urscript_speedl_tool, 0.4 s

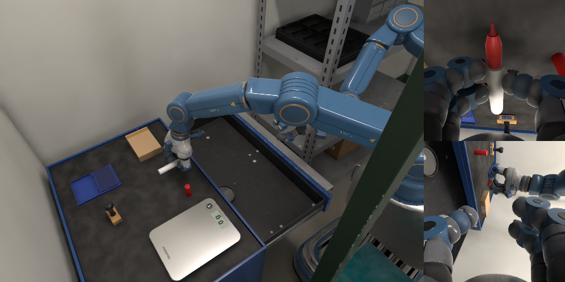R 187 654 685, -93 20 -30, -19 -98 -6, 34, tips 0 -29 116, 15 27 117, -15 27 117. L -156 725 634, -20 98 -4, 58 9 -81, 12, tips 0 18 107, 15 -16 109, -15 -16 109. Camera 902, -4 71 70, 100 6 0

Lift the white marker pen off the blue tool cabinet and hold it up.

speedl(in_tool([0.000, 0.000, 0.000, 0.00, 0.00, 0.00]), a=5) # right
rq_move(179) # right
set_thumb([0.000, 0.000, 0.000]) # right
set_index([0.000, 0.000, 0.000]) # right
set_middle([0.000, 0.000, 0.000]) # right
speedl(in_tool([0.163, 0.059, -0.099, -0.34, 0.00, -0.74]), a=5) # left
rq_move(255) # left
set_thumb([0.000, 0.000, 0.000]) # left
set_index([0.000, 0.000, 0.000]) # left
set_middle([0.000, 0.000, 0.000]) # left
